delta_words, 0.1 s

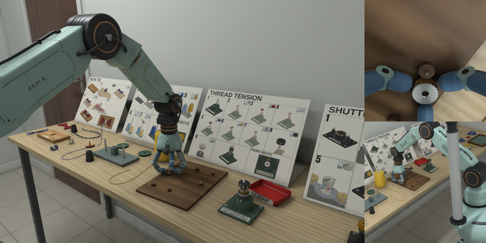R -53 444 883, 0 100 0, -82 0 57, 33, tips 0 -24 133, 21 12 133, -21 12 133. Camera 459, -1 28 96, 100 2 0

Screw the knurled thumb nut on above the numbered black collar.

R down 1 close 6t500502499i496498498m503498498
